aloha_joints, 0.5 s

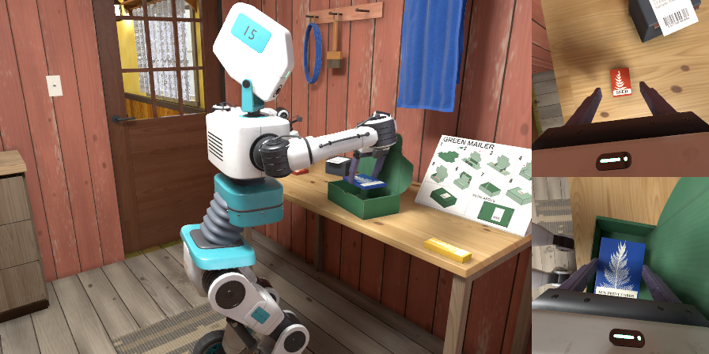R joints 101 15 -100 71 -65 71 -37, 536 24 879, 0 34 -94, 100 1 0, 102. L joints 116 81 -119 87 -92 67 17, 503 551 835, 34 6 -94, 18 -98 0, 89. Torso joints 251. Base. Camera -404 -1256 1357, 36 89 -29, 92 -38 -1
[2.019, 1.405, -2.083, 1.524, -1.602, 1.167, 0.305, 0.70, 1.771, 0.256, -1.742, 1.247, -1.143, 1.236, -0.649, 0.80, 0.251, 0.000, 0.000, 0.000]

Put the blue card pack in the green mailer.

[2.019, 1.406, -2.084, 1.524, -1.602, 1.167, 0.305, 0.70, 1.645, 0.250, -1.794, 1.249, -1.223, 1.117, -0.664, 0.72, 0.251, 0.000, 0.000, 0.000]
